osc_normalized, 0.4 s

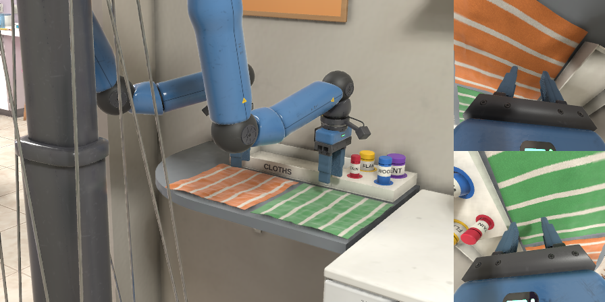R 439 -340 61, 4 3 -100, -99 16 -3, 48. L 431 -90 60, 2 -1 -100, 99 13 2, 48. Base. Camera -963 -854 569, 83 48 -29, 50 -86 1

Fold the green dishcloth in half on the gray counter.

[-0.037, 0.011, -0.037, -0.047, 0.051, 0.202, -0.02, 0.020, -0.160, -0.033, 0.020, 0.028, -0.196, -0.03, 0.000, 0.000, 0.000]
